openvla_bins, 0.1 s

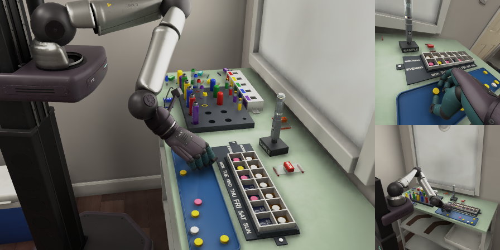R 38 105 927, 24 67 70, 82 25 -52, 13, tips 18 27 106, 18 66 108, 6 44 74, -10 40 66, -22 39 60. Base. Camera 571, -1 -86 -51

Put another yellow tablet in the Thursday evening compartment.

128 128 128 128 128 128 25 128 131 129 128 124 128 128 128 128 128 128 128 128 128 128 128 128 128
